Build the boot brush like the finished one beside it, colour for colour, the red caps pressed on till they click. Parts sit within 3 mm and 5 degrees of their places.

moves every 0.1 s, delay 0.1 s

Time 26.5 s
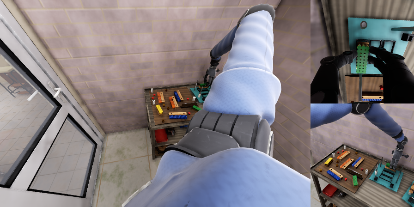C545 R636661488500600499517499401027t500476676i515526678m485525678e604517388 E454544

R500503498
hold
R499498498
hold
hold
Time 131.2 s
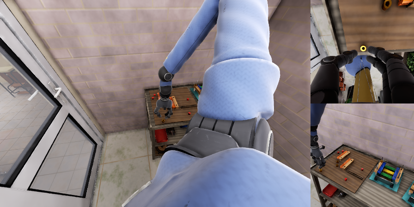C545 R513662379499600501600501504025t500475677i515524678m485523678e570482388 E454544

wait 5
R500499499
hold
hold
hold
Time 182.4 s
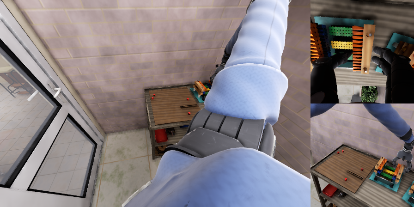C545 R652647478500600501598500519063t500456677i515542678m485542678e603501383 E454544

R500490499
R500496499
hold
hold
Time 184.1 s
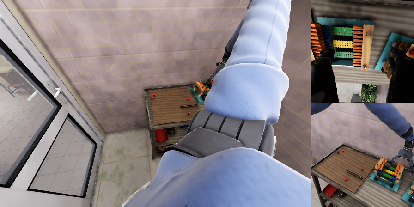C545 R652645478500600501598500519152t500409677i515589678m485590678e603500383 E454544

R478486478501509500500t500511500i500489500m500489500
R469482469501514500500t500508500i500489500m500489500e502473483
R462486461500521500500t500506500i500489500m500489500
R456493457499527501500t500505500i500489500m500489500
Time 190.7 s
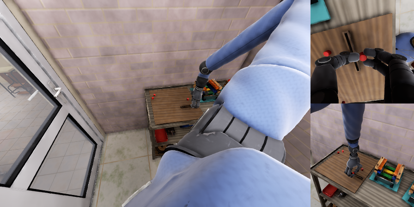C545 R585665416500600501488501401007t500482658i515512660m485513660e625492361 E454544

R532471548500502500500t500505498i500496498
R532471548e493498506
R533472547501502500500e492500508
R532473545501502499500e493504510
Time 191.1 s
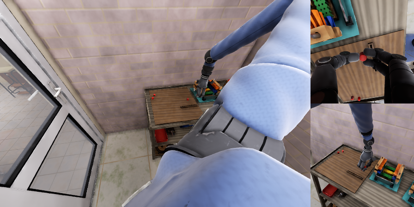C545 R598653437499600500485500401007t500483658i515512660m485513660e622488360 E454544

R529475541501502499500e494507511
R524480534
R518487526
R512493516
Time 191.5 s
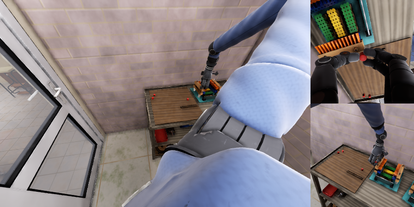C545 R610644454500600500483500401007t500483658i515512660m485513660e619488363 E454544

R506497508
hold
hold
hold
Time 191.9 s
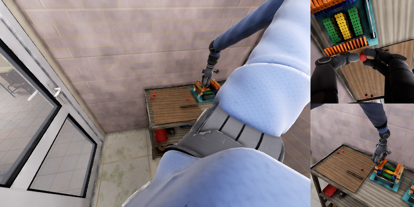C545 R612644458500600501483501401007t500483658i515512660m485513660e619489365 E454544

hold
hold
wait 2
R500504497
R500509497500500501500
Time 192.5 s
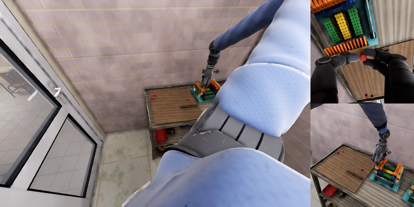C545 R612644458500600501483501401007t500483658i515512660m485513660e619489365 E454544

R500511497
R500509498
R500507498
R500505499
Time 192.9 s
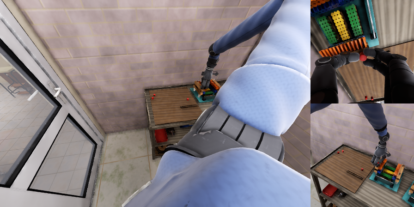C545 R612649457499600501483500401007t500483658i515512660m485513660e620493366 E454544

R500502499
hold
hold
Rt500504499m500496498
R500498498t500501499i500499499m500499499
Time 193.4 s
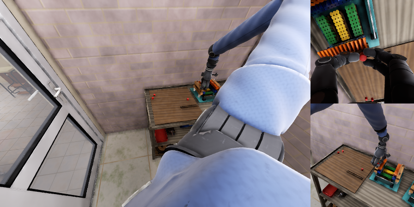C545 R612650457499600501483501401007t500483658i515512660m485513660e620494367 E454544

Rt500499500i500501500m500501500
R500497499t500498500i500502500m500502500
R500490499t500497500i500504500m500503500
R500483497t500496500i500505500m500504500
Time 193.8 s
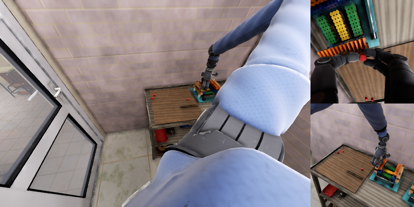C545 R612650457499600501483501401010t500481658i515513660m485514660e620494366 E454544

R498483489t500492500i500512500m500511500
R496489482t500495500i500509500m500509500
R496495482m500506500
R498499487i500502500
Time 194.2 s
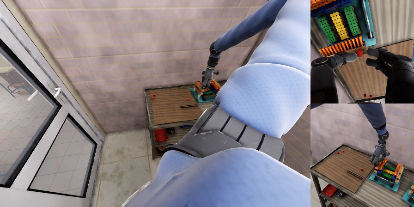C545 R611645453499600501483501401027t500474658i515523660m485524660e620488362 E454544

R499501494
R499502498
R500504499
R500505498
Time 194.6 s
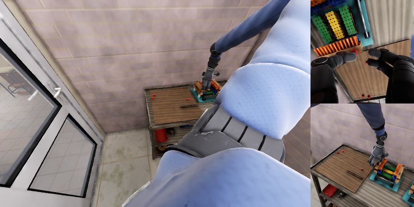C545 R611646451499600501483501401028t500474658i515524660m485524660e621488362 E454544

R500507497t500500501
R500509497
Rt500500503
hold
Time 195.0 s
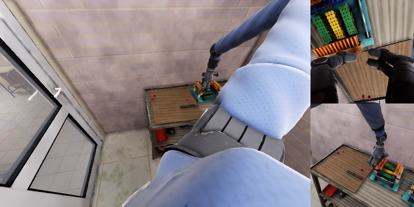C545 R611647452500600502483502401027t500475656i515524660m485524660e622489363 E454544

R500507496t500499504
Rt500498505
R500506495
R500500496t500498506
R499493496t500498506
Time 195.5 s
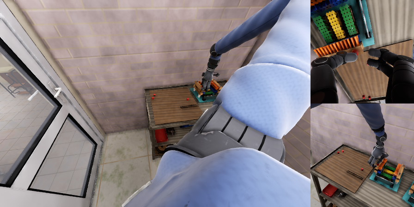C545 R611647452500600502483502401026t500475657i515524660m485524660e622489363 E454544

R492488496t500498505
R482487495
R468502494500502500500t500500498
R459521492500503500500t500501497
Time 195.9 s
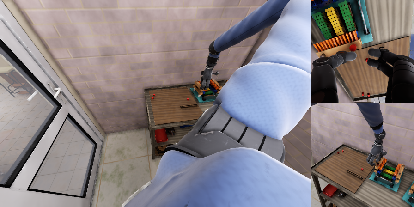C545 R606643450499600501483501402029t500473663i515524660m485524660e620486361 E454544

R457531493499503500500t500501496
R459530494499503500500
R465524494500503500500
R473517495
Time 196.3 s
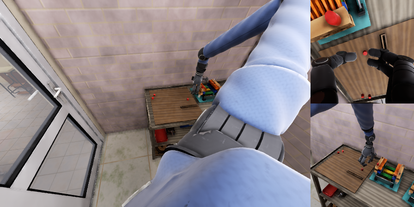C545 R587657447500600500478500403027t500474658i515524660m485524660e620497369 E454544

R481511495
R489506497
R496502498
hold
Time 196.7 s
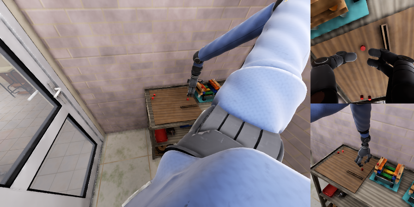C545 R581661446500600501477500403027t500474658i515524660m485524660e620502371 E454544

hold
R499505499
R499514499
R500524499
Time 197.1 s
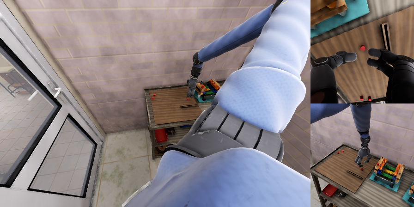C545 R581665447500600500477500403027t500474658i515524660m485524660e620504373 E454544

R500530499501501500500
R500530498
R500523498
R500515498
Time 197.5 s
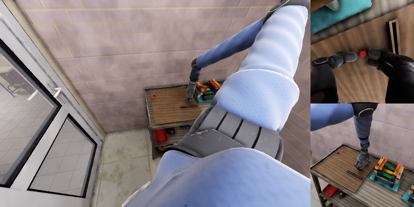C545 R581677447500600501476501403027t500474658i515524660m485524660e621514376 E454544

R499509498
R500503499
R500500499
hold
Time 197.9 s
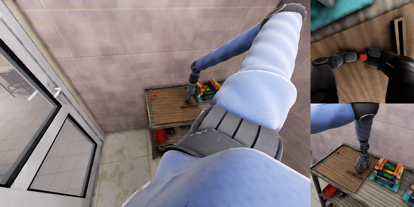C545 R581680447500600501476501403027t500474658i515524660m485524660e622517376 E454544

hold
Rt500504500i500496500m500496500
Rt500505500i500495500m500495500
Rm500495500
Rt500503500i500495500m500495500
Rt500503500i500495500m500495500
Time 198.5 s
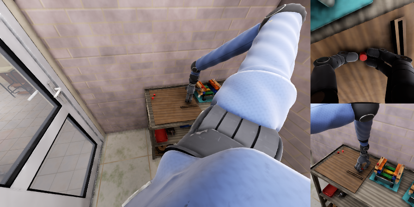C545 R581680447500600501476501403019t500479658i515520660m485520660e622517376 E454544

Ri500495500m500495500
Rt500503500i500495500m500495500
Rt500503500i500495500m500495500
Rt500499500i500499500m500495500
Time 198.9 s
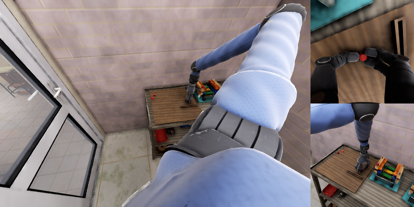C545 R581680447500600501476501403011t500481659i515515660m485514660e622517376 E454544

Rt500501499m500499499
Rt500503498i500498498m500498498
Rt500506497i500496498m500498498
Rt500503499i500498499m500499499
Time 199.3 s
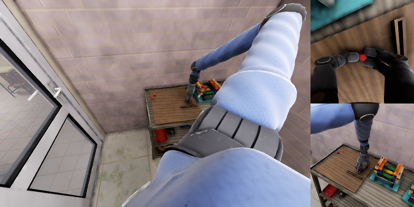C545 R581680447500600501476501403010t500481658i515514660m485513660e622517376 E454544

Rt500503499i500498499m500498499
R500497498i500497499
R500490498t500504498i500496498m500496498
R501482501e496491500
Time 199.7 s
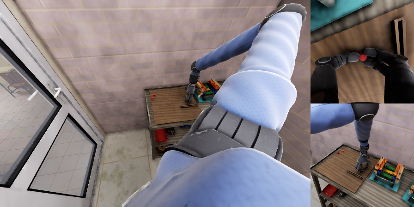C545 R581680446500600501476501403009t500482658i515514660m485513660e622517376 E454544

R507473509
R514466519500501500500
R522462529500502500500t500505498
R526460535499503500500i500496498
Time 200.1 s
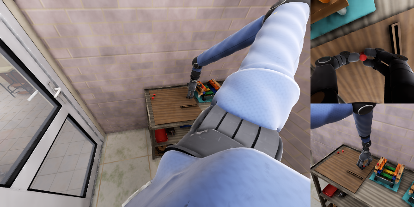C545 R585668452500600501475501403008t500482658i515514660m485513660e620507374 E454544

R528459538499504500500m500496498
R527460538500504500500i500495498
R528464537501504500500t500505498m500495498
R527468536501503500500
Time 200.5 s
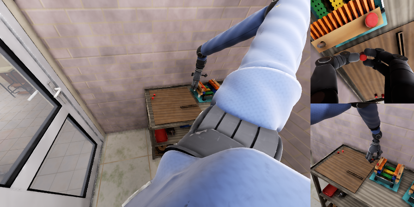C545 R595653467499600500471500404008t500483658i515514660m485513660e618505375 E454544

R524477532500503499500
R520486526500502499500
R514493518
R509496510
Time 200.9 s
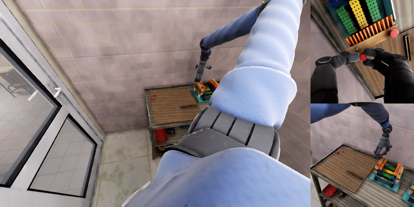C545 R606644482499600500467500406007t500483658i515513660m485512660e612506380 E454544

R504497503
hold
R500498498501501500500
hold
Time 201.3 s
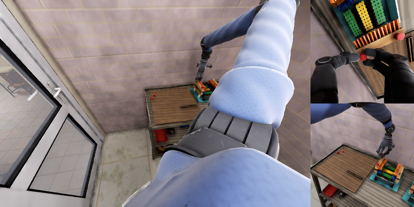C545 R608643484499600500467500406007t500483658i515513660m485512660e611507380 E454544

hold
hold
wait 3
R499497497
hold
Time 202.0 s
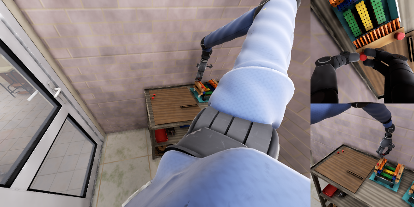C545 R608643484499600501466500406007t500483658i515513660m485512660e612507380 E454544

hold
hold
R499504498
R499510497500499499500
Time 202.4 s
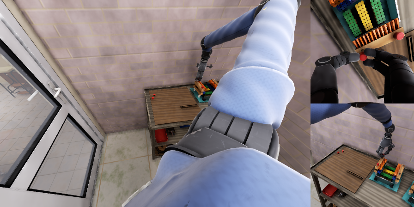C545 R608643484499600501466501406007t500483658i515513660m485512660e612507380 E454544

R499512497
R500509498
R500506498
R500505498
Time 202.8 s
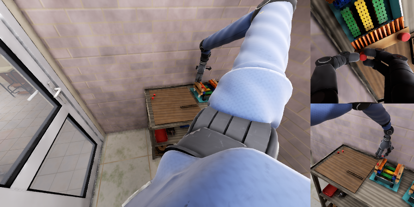C545 R607649484500600500467501406007t500483658i515513660m485512660e612510381 E454544

hold
hold
hold
hold
